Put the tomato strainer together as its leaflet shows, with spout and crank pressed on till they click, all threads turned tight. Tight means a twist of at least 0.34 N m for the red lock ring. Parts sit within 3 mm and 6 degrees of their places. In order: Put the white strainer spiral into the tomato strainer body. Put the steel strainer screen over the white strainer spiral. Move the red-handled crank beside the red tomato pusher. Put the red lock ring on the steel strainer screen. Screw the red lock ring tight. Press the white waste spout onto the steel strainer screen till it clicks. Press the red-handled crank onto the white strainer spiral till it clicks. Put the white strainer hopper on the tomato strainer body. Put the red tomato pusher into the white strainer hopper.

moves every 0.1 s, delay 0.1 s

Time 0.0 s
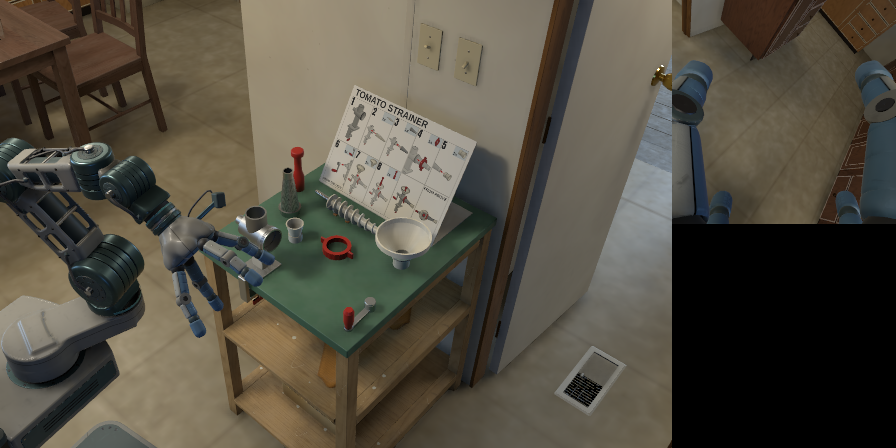C541 R455717453568562461444509418160t500407658i593500658m500593658r407500658e346691506

hold
R500497500
R500490500e500491500
R500482500e500482500
R500477500e500477500
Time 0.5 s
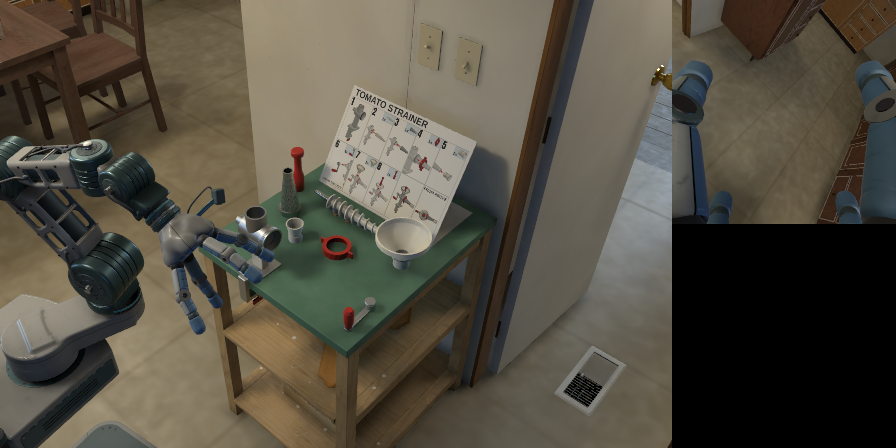C541 R455714453568562461444509418160t500407658i593500658m500593658r407500658e347690506

R500477500e500478500
R500480500e500479500
R500487500e499484500
hold
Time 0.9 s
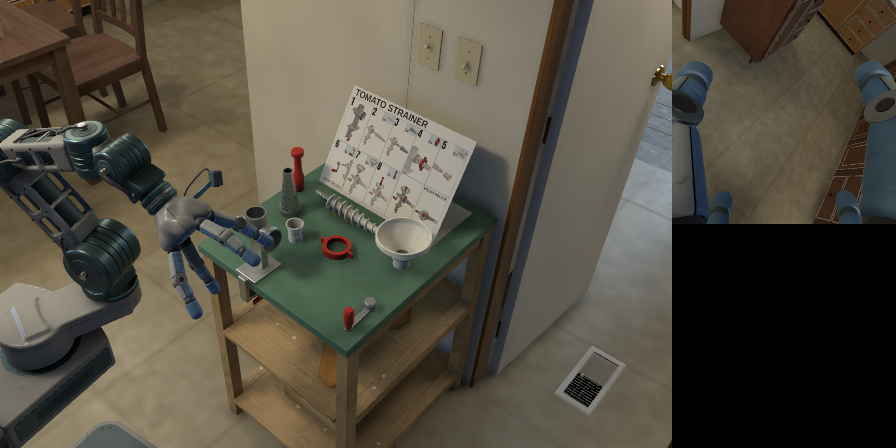C541 R455705453568562461444509418160t500407658i593500658m500593658r407500658e347680506

R500500500
hold
hold
hold
B503500497
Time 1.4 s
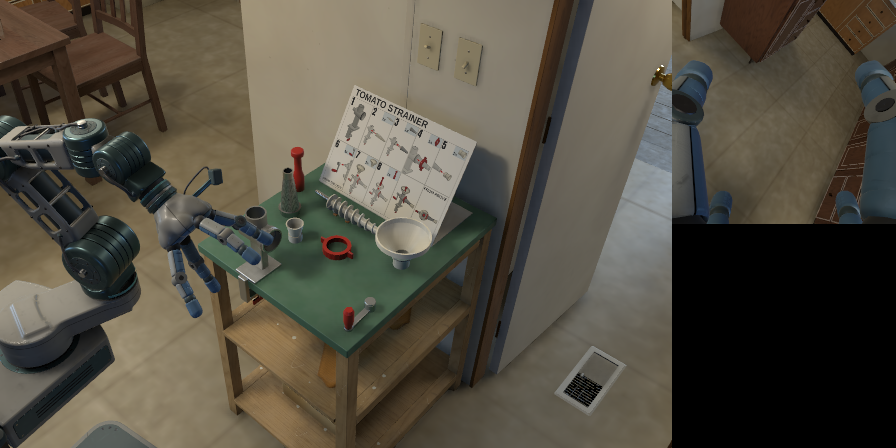C541 R455704453568562461444509418160t500407658i593500658m500593658r407500658e346678506

B512500488
B526499473
B539499459
R502501501 B549498450
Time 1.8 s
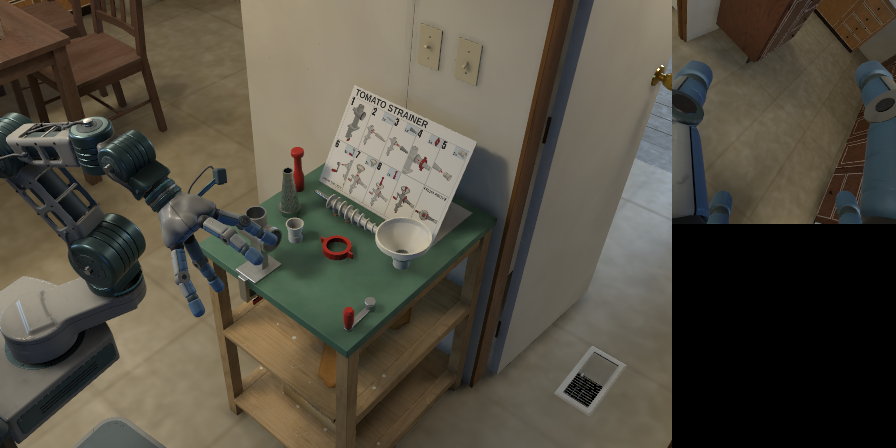C541 R458704453566562458441509420160t500407658i593500658m500593658r407500658e352679511

B556497443
R501500499 B558497440
B557497444
B552497449
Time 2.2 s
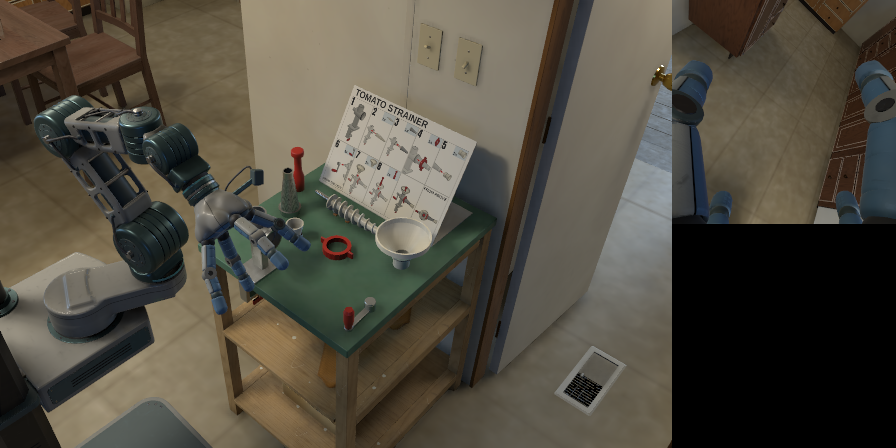C541 R471704452558562447428509431160t500407658i593500658m500593658r407500658e375679527

B543498457
B530499471
R498499500 B516499485
hold
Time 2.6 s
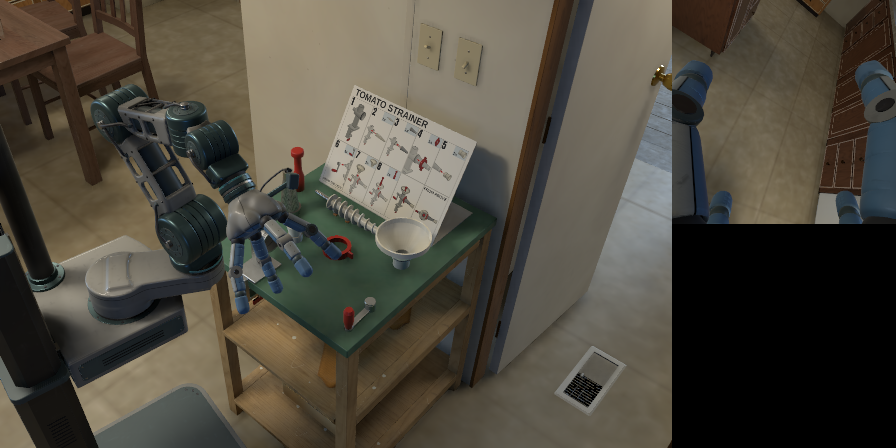C541 R481704450550562440420509441160t500407658i593500658m500593658r407500658e396678536

hold
hold
hold
R502503508499496501500t500506500i494500500m500494500r506500500
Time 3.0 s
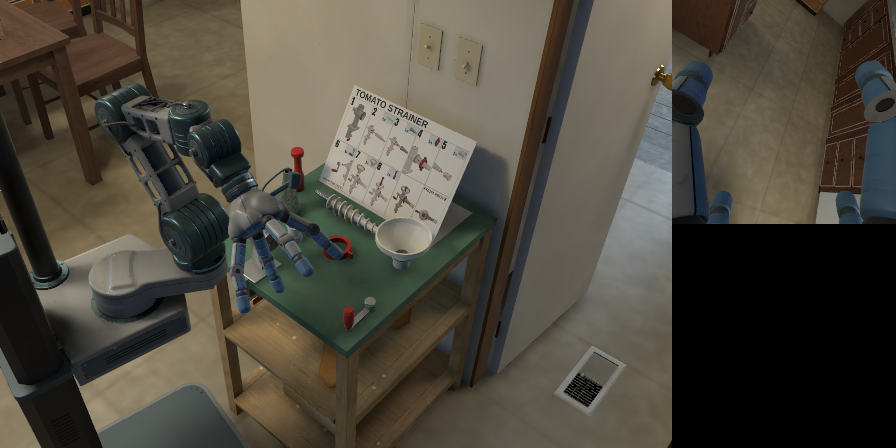C541 R481704450550562440419509442160t500407658i593500658m500593658r407500658e397678537

R503507517498492503500t500512500i488500500m500488500r512500500
R506512527497488505500t500511500
R508515534496485506500t500511499i489500499m500489499r511500499
R508517537496483506500t500511500i489500500m500489500r511500500
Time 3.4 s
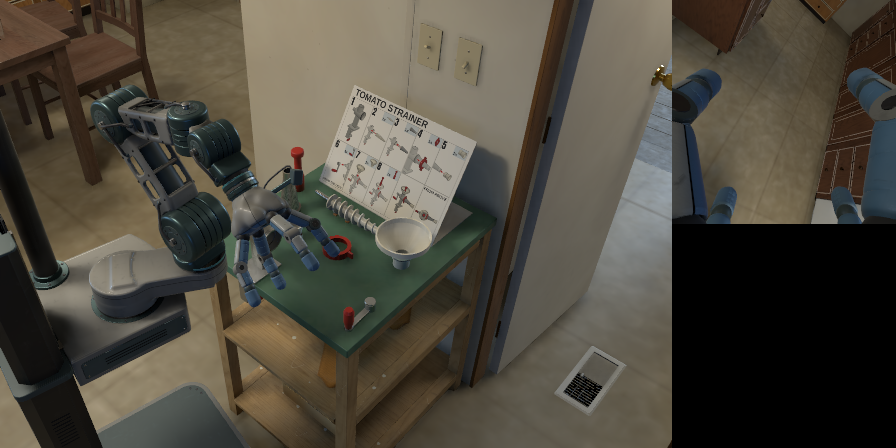C541 R483707456554562443425504434147t500417658i583500658m500583658r417500658e393680539

R508517538496482506500t500511500i489500500m500489500r511500500
R509517538496482506500t500512500i488500500m500488500r512500500
R509517538496482507500t500511500i489500500m500489500r511500500
R509517538496482507500t500511500i489500500m500489500r511500500
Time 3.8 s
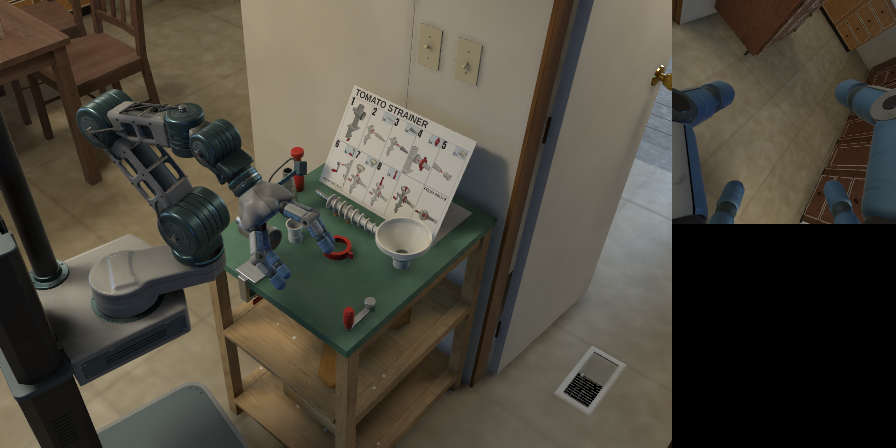C541 R486714472562564454445493417121t500431658i571500658m500571658r429500658e385684540

R509517539497482507500t500512500i489500500m500489500r511500500
R509517539497482507500t500512500i489500500m500489500r511500500
R509516538496482506500t500511500i488500500m500488500r511500500
R509517538496482506500t500505500i490500500m500490500r510500500
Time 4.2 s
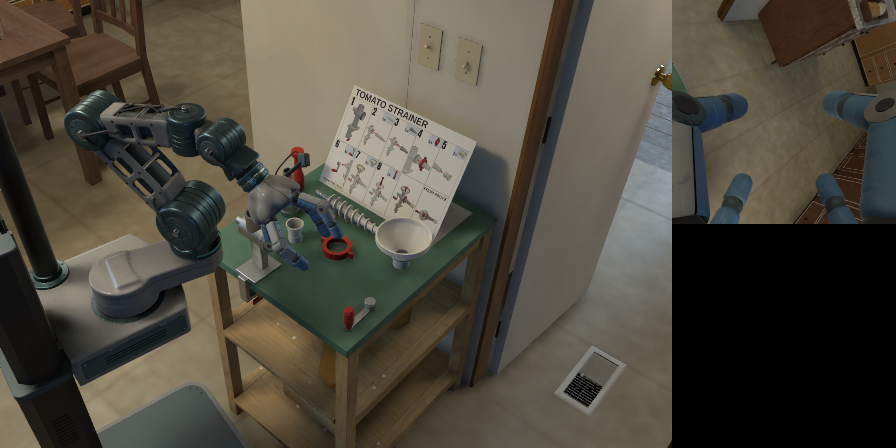C541 R490722489565568467470483406093t500445658i558500658m500558658r442500658e380683537

R509517538496483506500t500503500i495500500m500495500r505500500
R509516538496483506500t500503499i497500499m500497499r503500499
R509516538496482506500t500507498i491500498m500491498r509500498
R509516537496482507500t500501500i499500500m500499500r502500500
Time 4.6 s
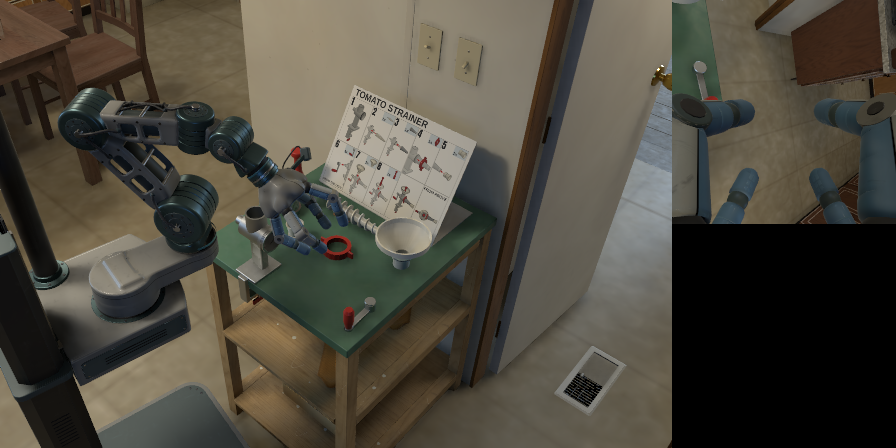C541 R494729506566572479496475403079t500452657i549500658m500549658r450500658e380679532

R510516536496482507500t500498500
R510516537496482506500t500496501i503500501m500503501r497500501
R509516536496482506500
R508516536496482506500
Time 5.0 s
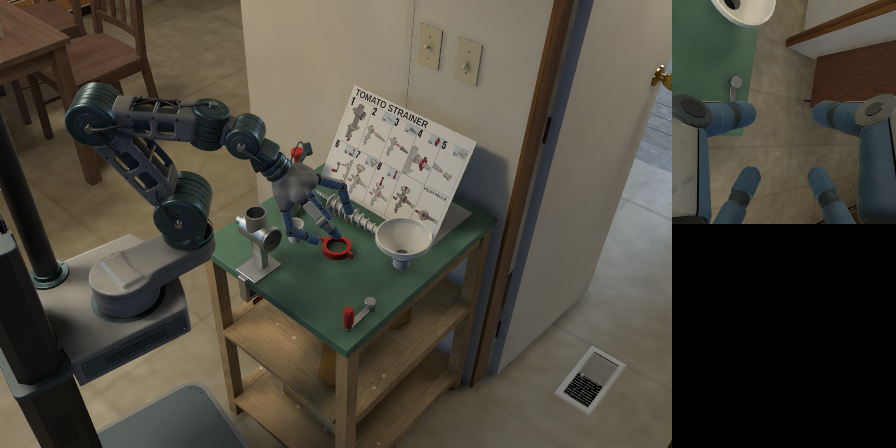C541 R498736522562578491524470408076t500452657i548500658m500548658r453500657e386673528

R509515536496482506500
R510515537497482506500
R510516538497482506500
R509517538496482506500
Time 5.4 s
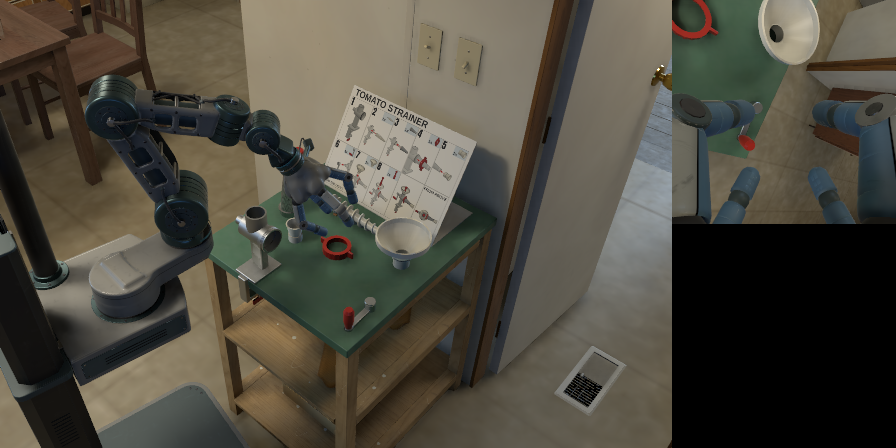C541 R501743538556583502550468419077t500452657i548500658m500548658r452500658e397668526

R509517538496482506500
R510516538496482506500
R510516538496482506500
R510517539496483506500
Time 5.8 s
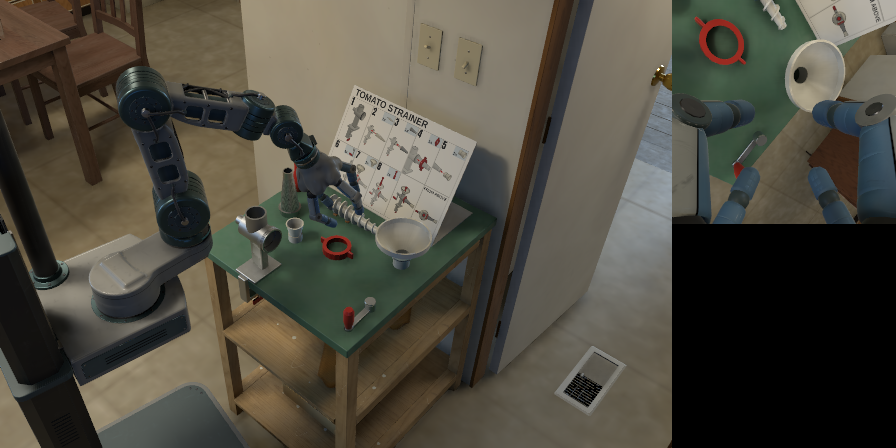C541 R505750554546588510572469438077t500452657i548500658m500548658r452500658e411665529

R510517539496483506500
R510517539497482506500
R510516538497482506500
R510516538496482506500
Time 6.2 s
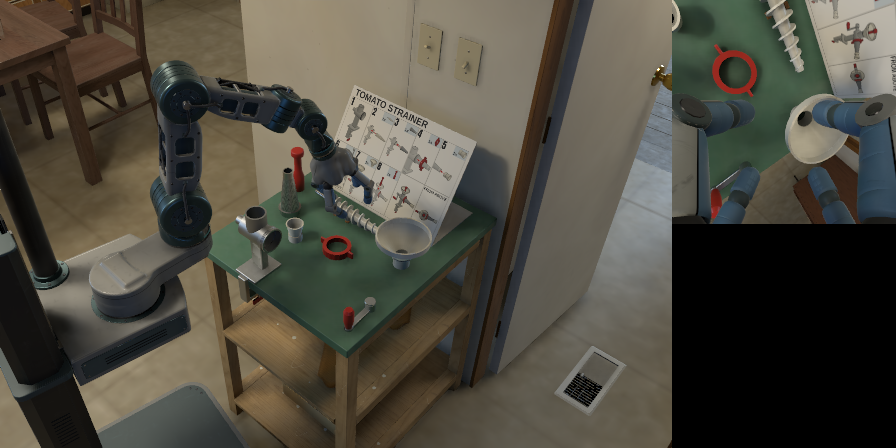C541 R509758571534593514588474461077t500452657i548500658m500548658r452500658e427666535

R510516538496482506500
R509516538497483506500
R509515535497484506500
R508513528497487504500
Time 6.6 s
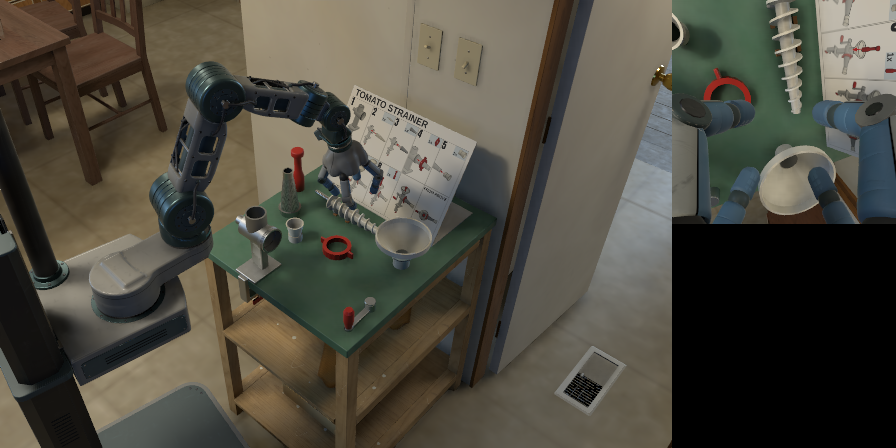C541 R512765588521597515597481486077t500452657i548500658m500548658r452500658e442671544

R506509520498491503500
R502504510500495501500
hold
hold
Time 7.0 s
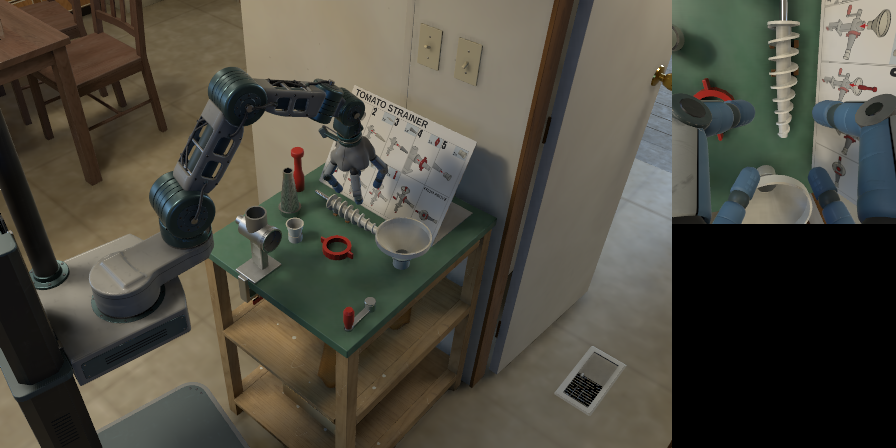C541 R515769597514598514599486501077t500452657i548500658m500548658r452500658e450677550

hold
R503509501
R505520501
R508532501
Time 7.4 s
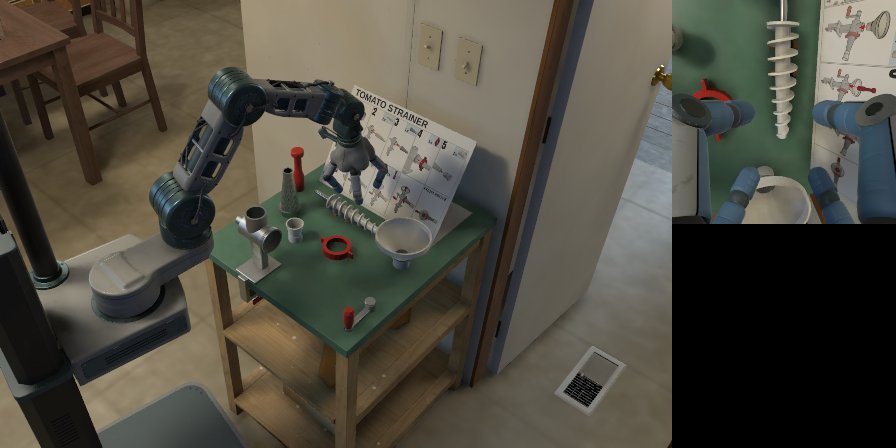C541 R515770597514598515599485501077t500452657i548500658m500548658r452500658e451677551

R509538501
R507533501
R505524500500501500500
R503512500
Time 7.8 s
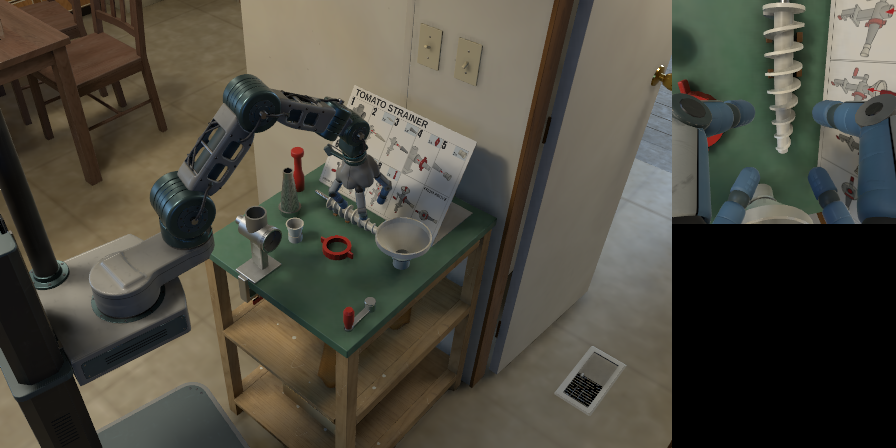C541 R518784597514598515599486502077t500452657i548500658m500548658r452500658e457683554

hold
hold
hold
R501510501
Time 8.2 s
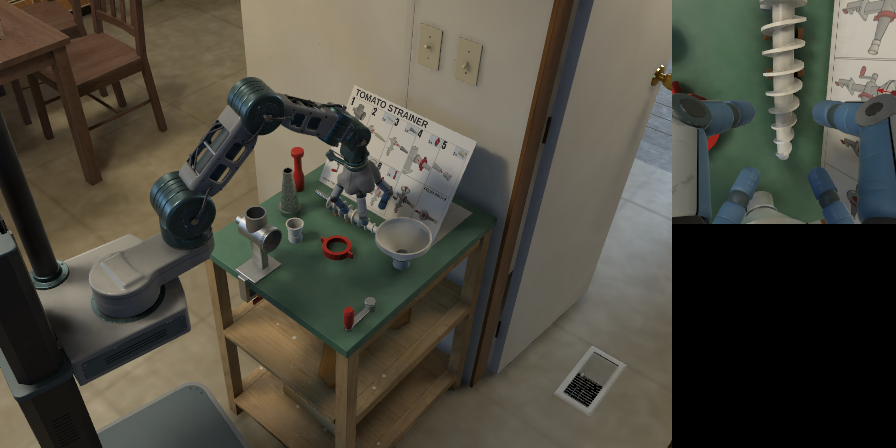C541 R519787597514598515599486501077t500452657i548500658m500548658r452500658e459685555

R502520502500499500500
R504528504
R504531504
R503527503
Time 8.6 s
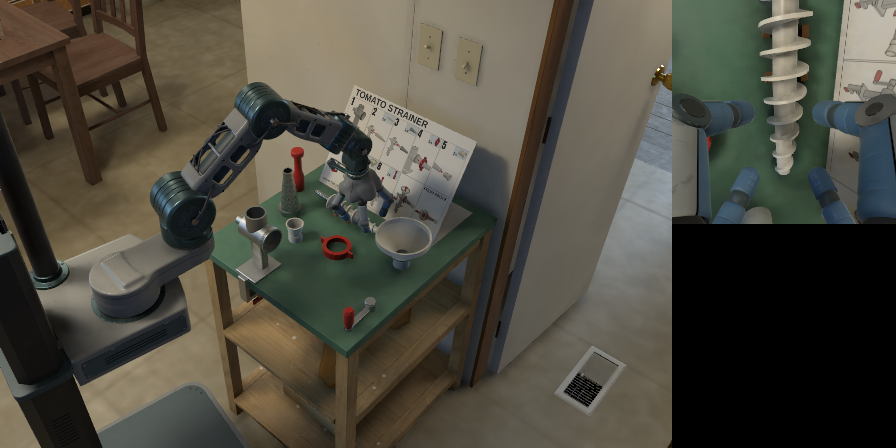C541 R520796598514598515599486502077t500452657i548500658m500548658r452500658e462689557

R503518502
R501508501
hold
R500500500
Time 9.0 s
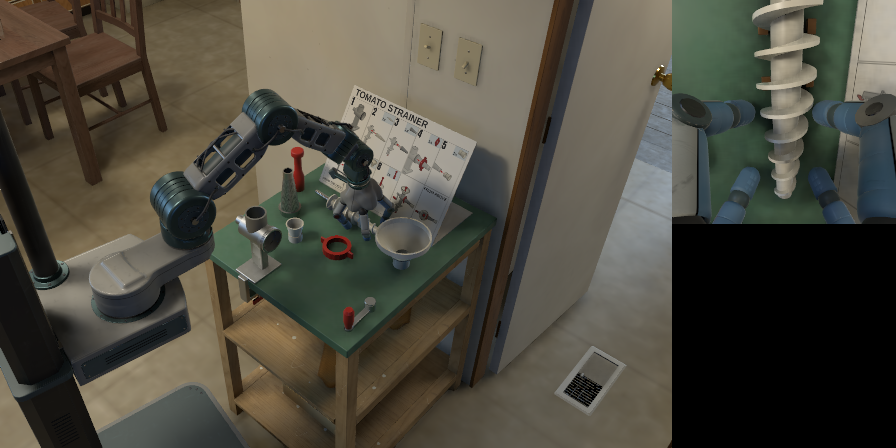C541 R521803599514598515599486502077t500452657i548500658m500548658r452500658e465694559

hold
Rt500505500i495500500m500495500r505500500
hold
Rt500505500i495500500m500495500r505500500
Rt500505500i495500500m500495500r505500500
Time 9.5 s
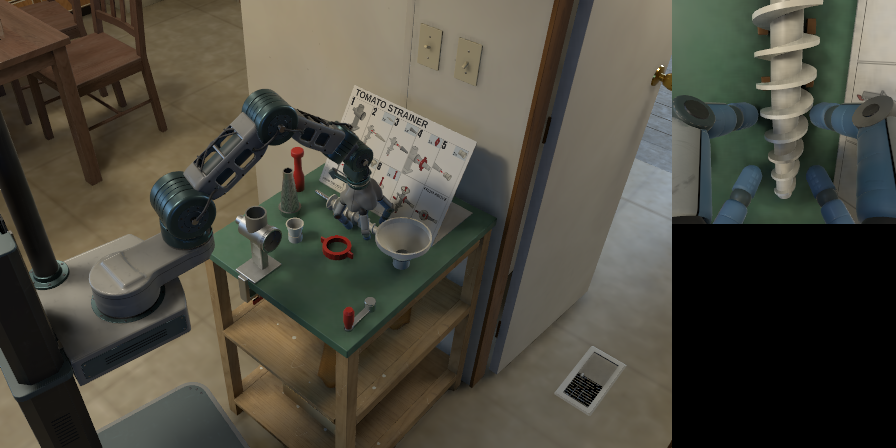C541 R521803599514598515599486502069t500456657i544500658m500544658r456500658e465694559

Rt500505500i495500500m500495500r505500500
Rt500505500i495500500m500495500r505500500
Rt500505500i495500500m500495500r505500500
Rt500505500i495500500m500495500r505500500
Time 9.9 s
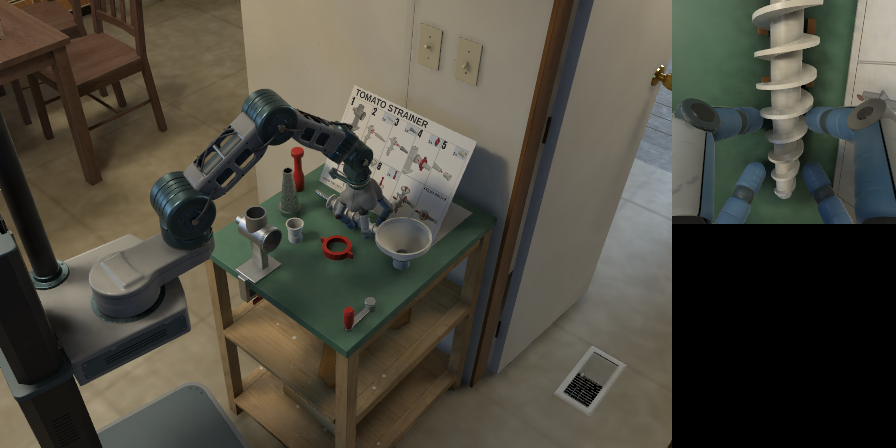C541 R521803599514598515599486502058t500462657i539500658m500539658r461500658e465694559

Rt500505500i495500500m500495500r505500500
Rt500505500i495500500m500495500r505500500
Rt500499500i500500499m500495500r505500500
Rt500499500m500495500r505500500
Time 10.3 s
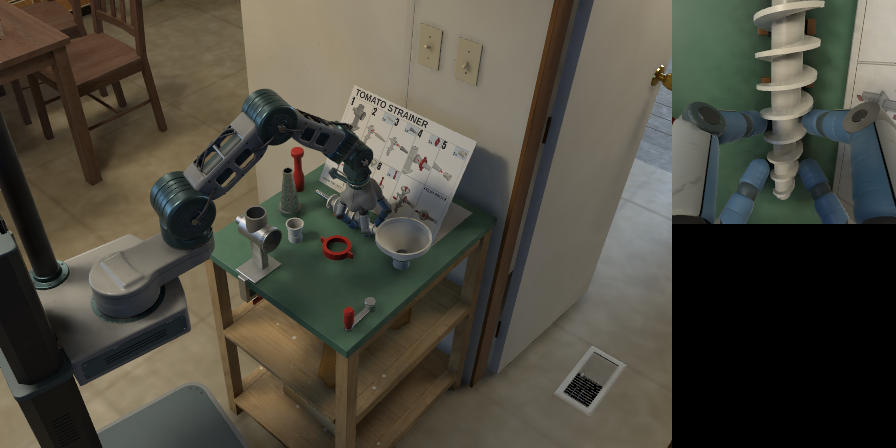C541 R521803599514598515599486502048t500466658i535500658m500533658r467500658e465694559

Rm500495500r505500500
Rm500495500r501500500
Rt500512496i483500495m500484493r516500493
Rt500523490i467500485m500468482r532500482
R500498500t500530484i456500474m500457470r543500471
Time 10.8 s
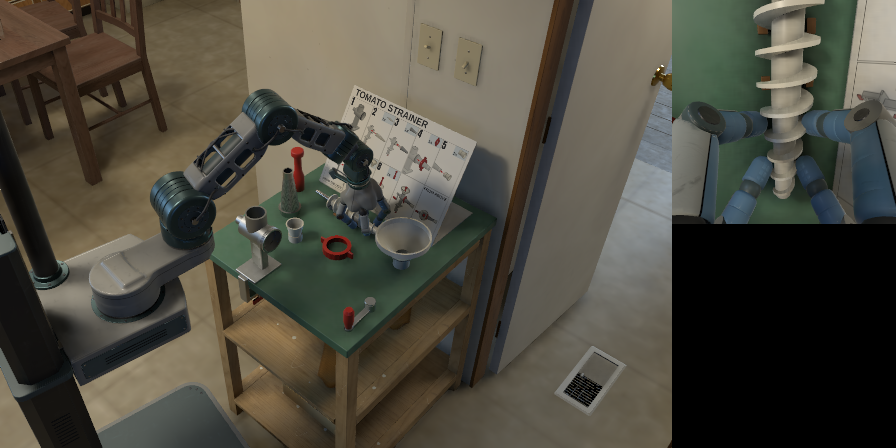C541 R521803599514598515599486502041t500467657i534500657m500528657r471500657e465694559

R500487500t500528485i458500475m500459472r542500472
R500475500t500527486r541500473
R500470500t500526487
R500473500
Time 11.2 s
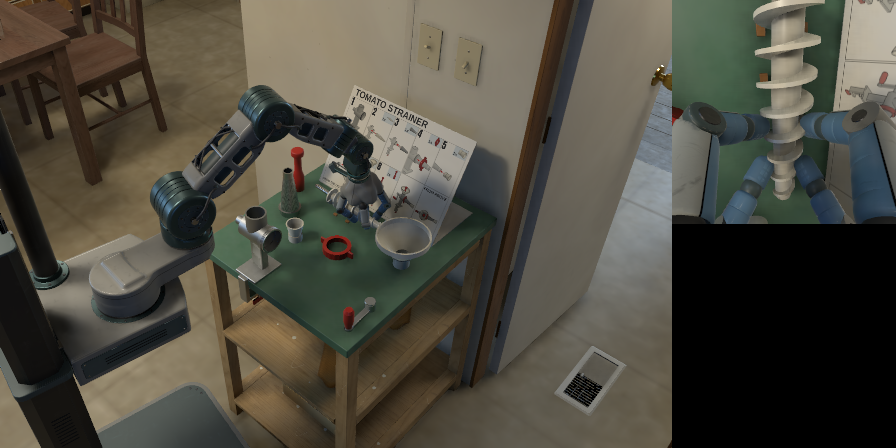C541 R521796599514598515599485502038t500469656i532500656m500527657r473500656e463691558

R500483500
hold
R500499500
hold
hold
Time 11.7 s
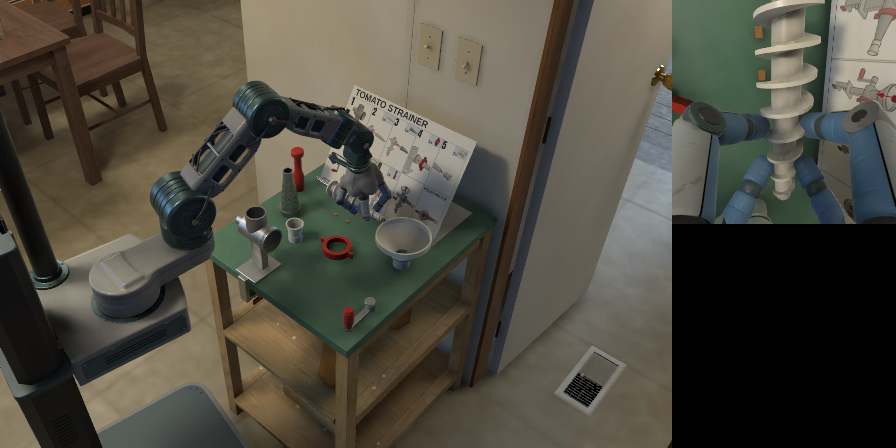C541 R521791599514598515599485502038t500469656i532500656m500527657r473500656e461688556

hold
R495492492499500498500
R490483483498499496500
R485473472497499494500
R484469463495499493500
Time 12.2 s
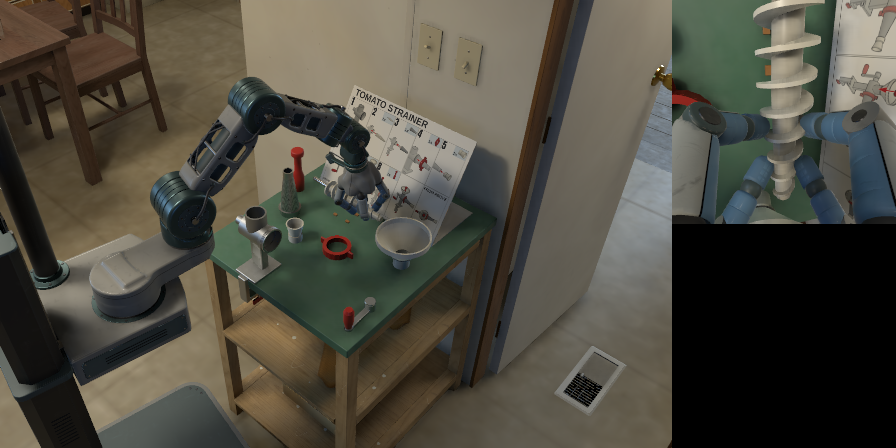C541 R519787596517598513598482502038t500469656i532500656m500527657r473500656e457684555

R485471456495499494500
R487475451495499494500
R491480447496499495500
R493484445496499496500
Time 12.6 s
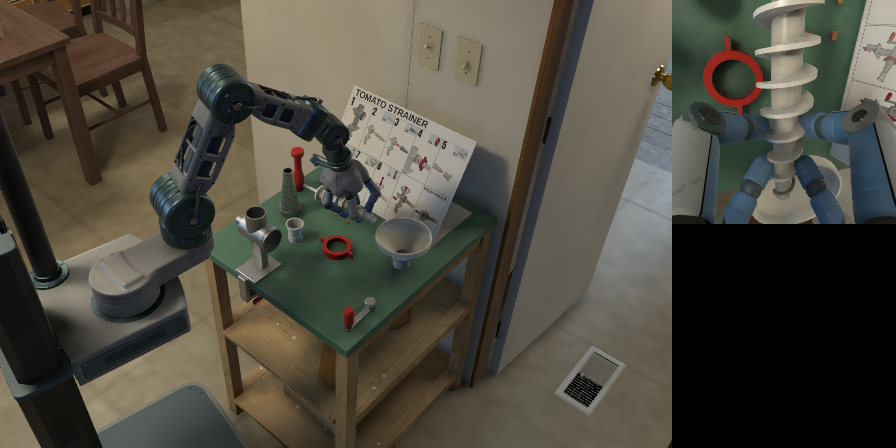C541 R513776578527596508596472505038t500469656i532500656m500527657r473500656e444672545

R495486444496499497500i459501475m499460473r541501473
R496488444497500497500i459501475m499460473r541501474
R494489444497500497500i459501475m499460473r541501474
R492489444497500497500i459501475m499460473r541501474
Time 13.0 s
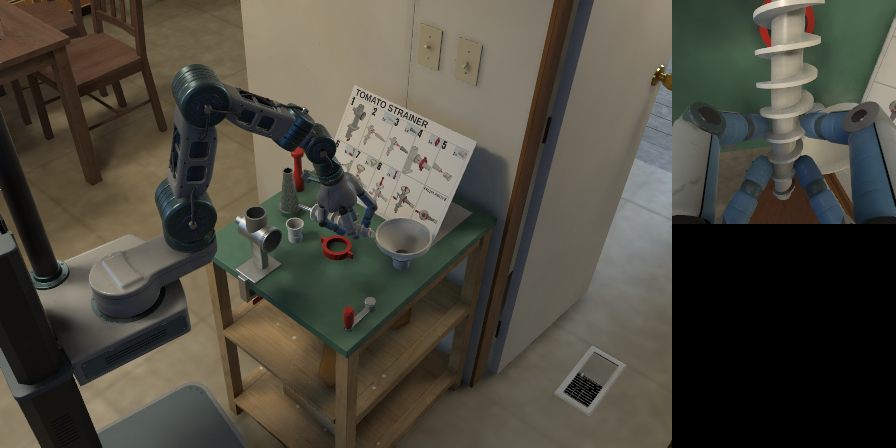C541 R511769555533594504594466508038t500469656i532500656m500527657r473500656e434666532

R489489445498500498500i459502475m499460473r540501474
R487490446498500498500i459502475m499460473r540502474
R484492449i459502475m499460473r540502474
R482494457499500499500i459502475m499460473r540502474
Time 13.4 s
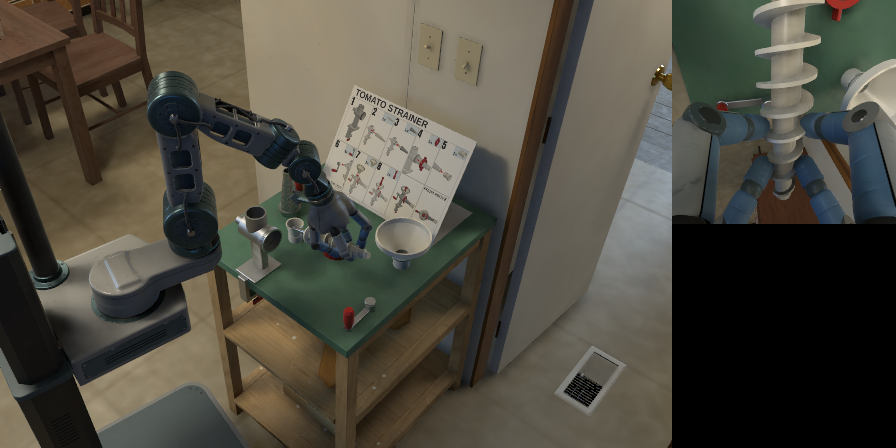C541 R507765531538593501592462510038t500469656i532500656m500527657r473500656e423665522

R482498475i459502475m499460473r540502474e479503499
R482503494500500501500i459502475m499460473r540502474e485501520
R477508513501500502500i459502475m499460473r540502474e487499537
R472512524502500502500i459502475m498460473r540502474e487498539
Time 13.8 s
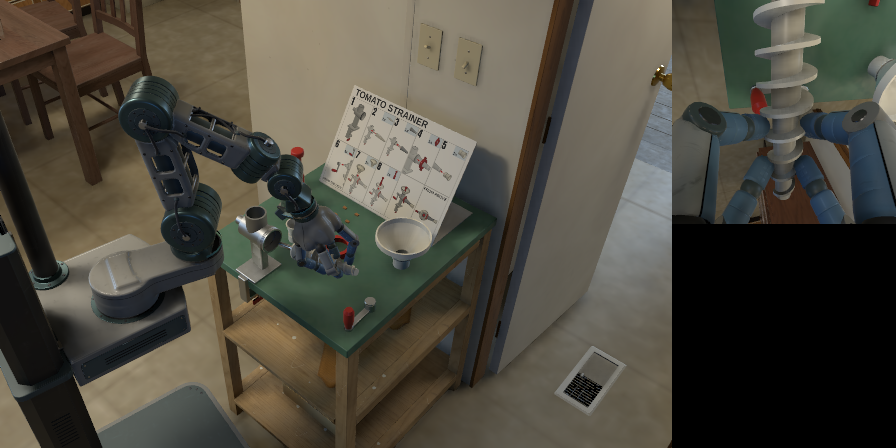C541 R500764519539592501592461510038t500469656i532500656m500527657r473500656e413665522

R474513522503500504500i459502475m498460473r540502474e493498525
R482514515505500506500i459502475m498460473r540502474e504499510
R491517508508500509500i458502474m498460473r540502474e520499500
R494519505509500512500i458502474m498460473r540502474e531500493
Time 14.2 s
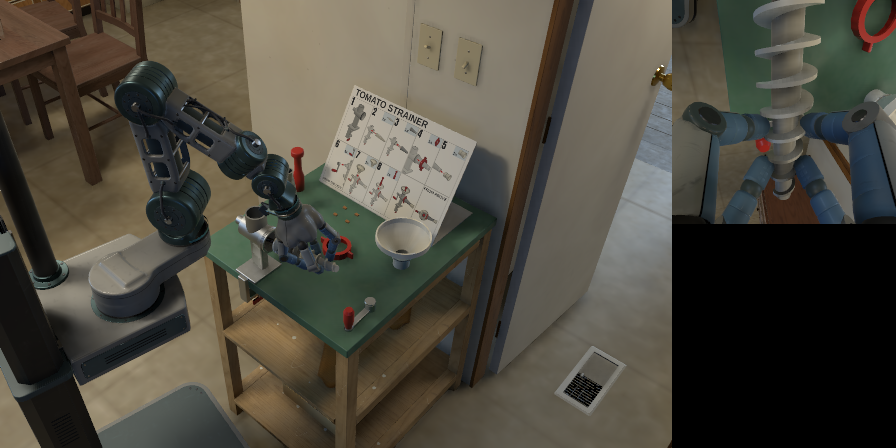C541 R489770528534594505593466509038t500469656i532500656m500527657r473500656e411665533

R496516503509500511500i458502474m498460473r540502474e530501490
R498511501507501508500i459502474m498460473r540502474e523501491
R499505500504501504500t500525488i459502474m498460473r540502474
Ri459502474m498460473r541502474
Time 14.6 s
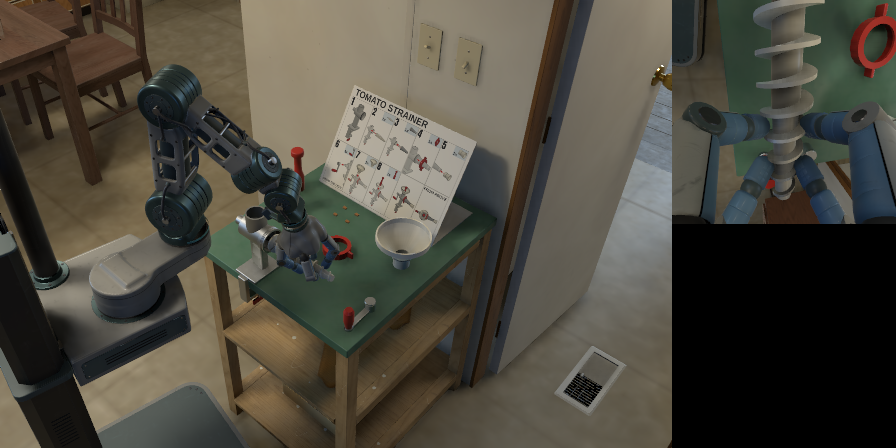C541 R487777530520597516598479505038t500469656i532500656m500527657r473500656e422665530

Ri459502474m498460472r541502473
Ri459502474m498460472r541502473
R499500500i459502474m498460472r541502473
R498500502i459503474m498460473r541502473
R497500503500499500500i459503474m498460473r541503473
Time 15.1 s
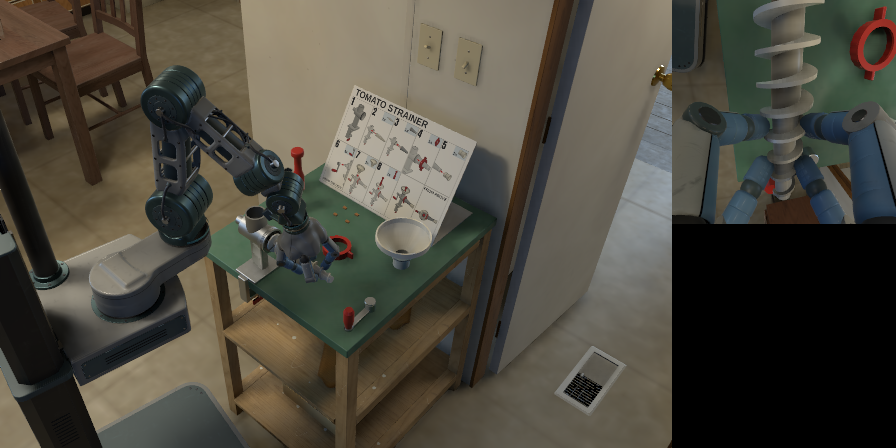C541 R487777530519597517598480505038t500469656i532500656m500527656r473500656e423665529

R496500504i459503474m498460473r541503473
R495500504i459503474m498460473r541503473
R495499504i459503474m498460473r541503473e495501507
R496499504i459503474m498460473r541503473
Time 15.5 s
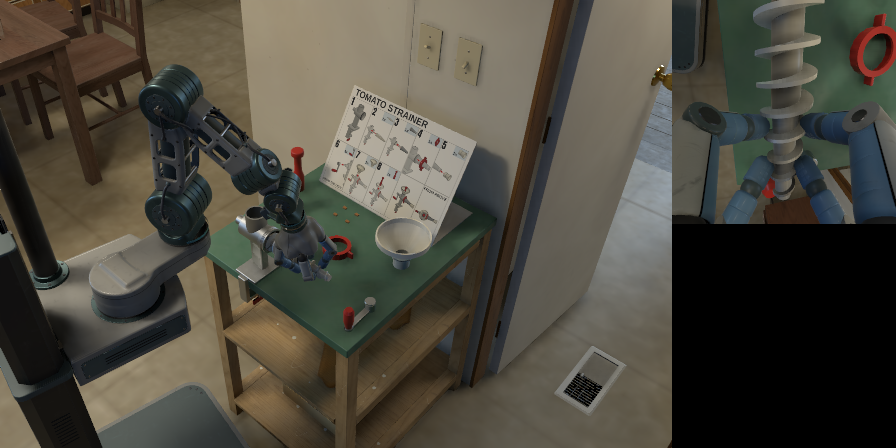C541 R485777531519597517598479506038t500469656i532500656m500527656r473500656e422665530

R495500505i459503474m498460473r541503473
R496500503i459503474m498460473r541503473
R496499503i459503474m498460473r541503473
R495499504i459503474m498460473r541503473
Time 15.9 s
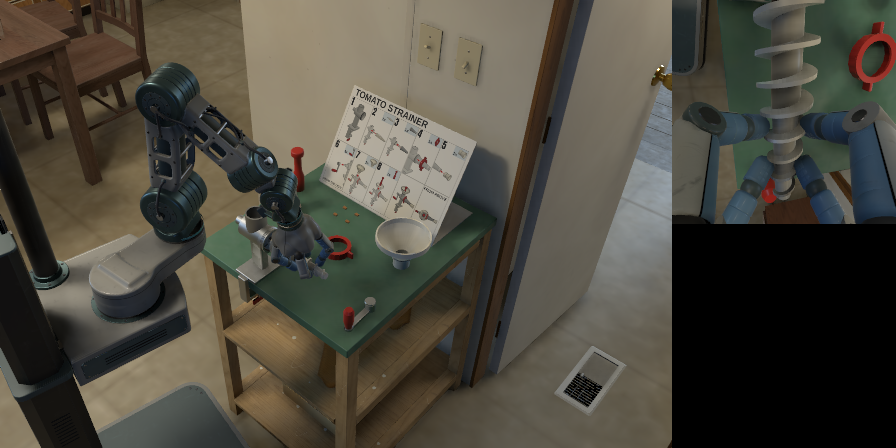C541 R484777533519597517598479506038t500469656i532500656m500527656r473500656e420665532

R495500504i459503474m498460473r541503473
R496500504i459503474m498460473r541503473e496501506
R497499503i459503474m498460473r541503473
Ri459503474m498460473r541503473
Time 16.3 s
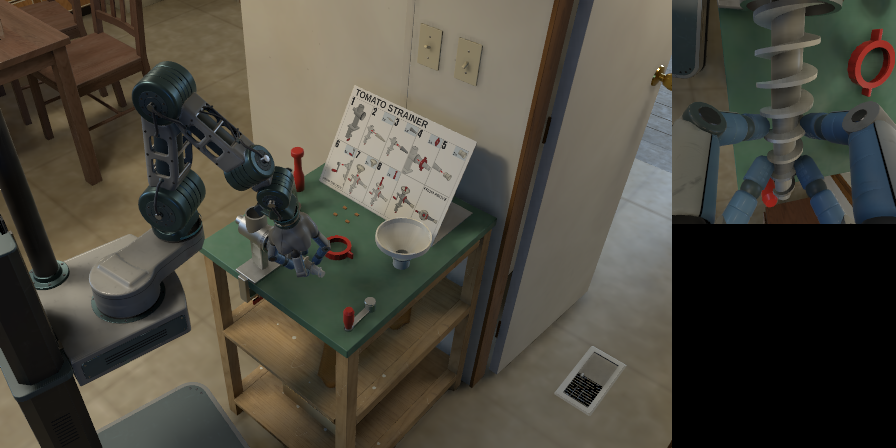C541 R482777535519597518598479506038t500469656i532500656m500527656r473500656e418665534

R500500500i459503474m498459472r540503474
R500500500i459503474m498460473r540503474
Ri459503474m498460474r541503473
Ri459503474m498460473r541503473
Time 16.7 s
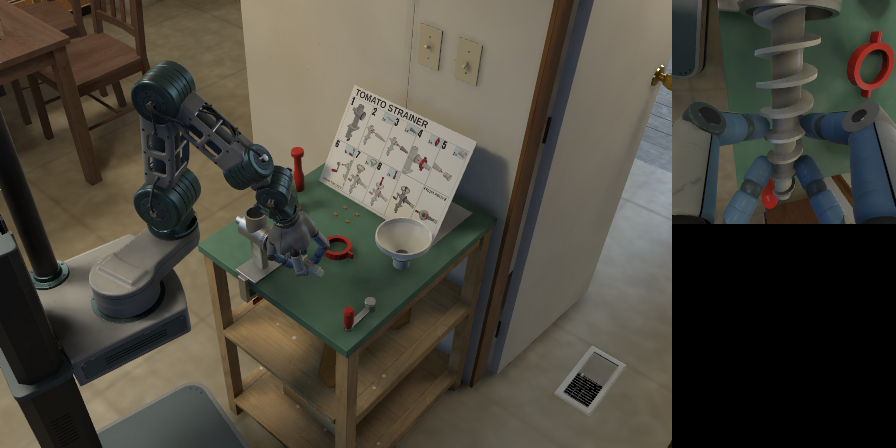C541 R481777535519597517598479505038t500469656i532500656m500527656r473500656e418665534

R499500501i459503474m498459472r541503473
R493500506i459503474m497460473r541503473
R485499513i459503474m497460473r540503474
R480499517t500524489i459503474m497460473r540503474
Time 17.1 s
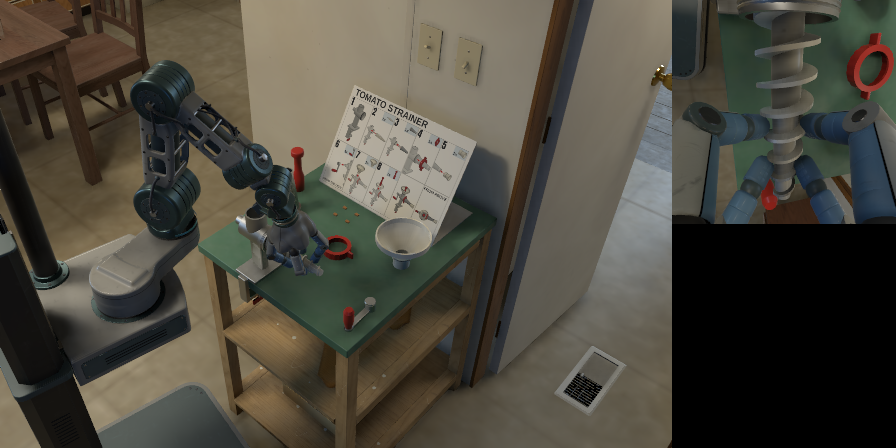C541 R480778536519597518598480505038t500469656i532500656m500527656r473500656e417665535

R479500519i459503474m497460473r541503474e477501513
R481500517i459503474m497459472r540503474e479502511
R483499514i459503474m497460473r541503473e483501507
R493499506i459503474m497459472r540503474
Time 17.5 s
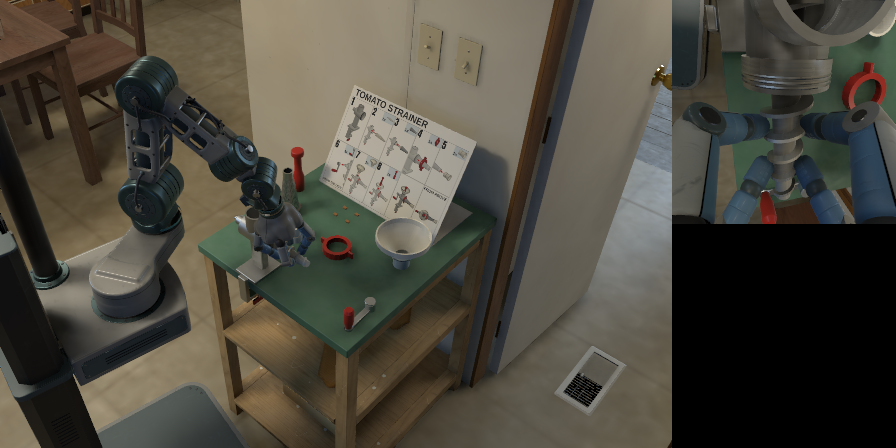C541 R471777544519596518598479505038t500469656i532500656m500527656r473500656e408665539

R498500502i459503474m497460473r540503474
Ri459503474m497459472r540503474
Ri459503474m497459472r541503473
Rt500520492i466503481m498466479r534503480
R498500501t500508497i486501494m499486494r514501494
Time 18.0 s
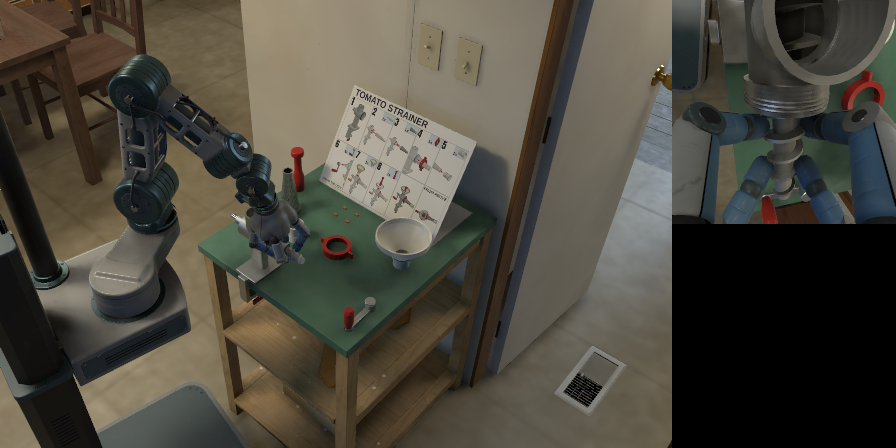C541 R470777545520597517598479505040t500468656i533500656m500527657r472500657e405665540

Rt500499500i501500500m500501500r499500500
Rt500497500i503500500m500503500r497500500
Rt500495500i504500500m500504500r496500500
Rt500486500i514500500m500518500r483500500
Rt500484501i516500501m500520500r481500500
Rt500490501i517500501m500514500r485500500
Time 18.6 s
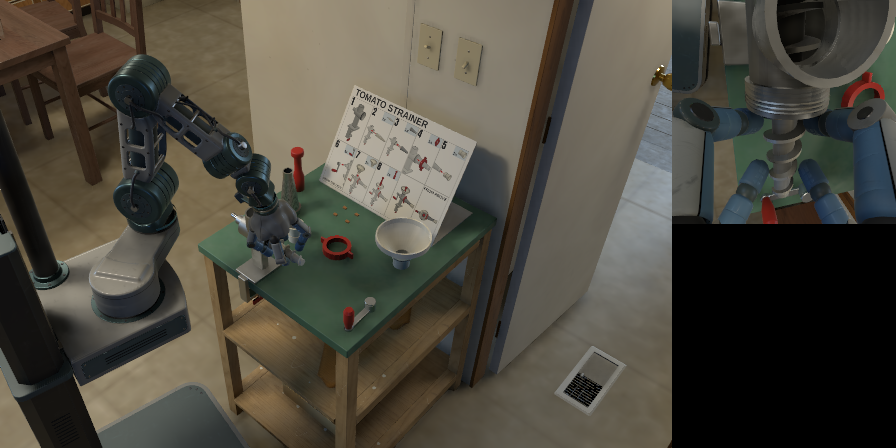C541 R470777545519597518598480505060t500458656i540500656m500538657r462500657e405665540

Rt500498501i513500501m500504500r495500500
Rt500502500i511500500r501500500
Rt500502500i510500501
hold
hold
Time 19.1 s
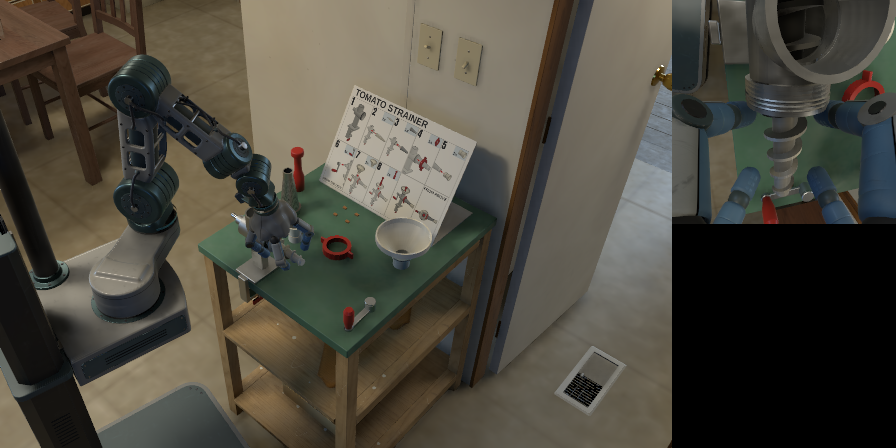C541 R470777545519597517598479505073t500454657i549500657m500546657r454500657e405665540

hold
R496489501t500494500i516500500m500506500r494500500
R494476499i517500500
R492465500499498499500i516500500m500506500
R493459503498497497500i499500500
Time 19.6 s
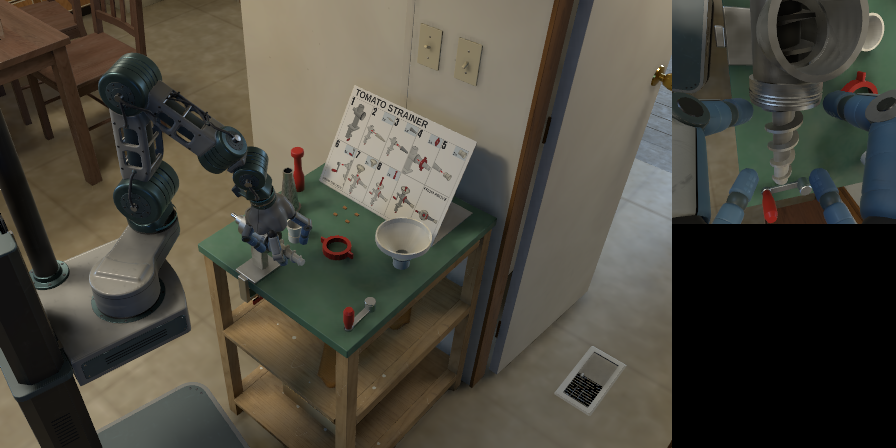C541 R468771545519597518598479505083t500449657i562500657m500550657r449500657e400665541

R494458516497493494500i490500500
R494461530495489491500i488500500
R494468539494487489500
R493476542494487488500
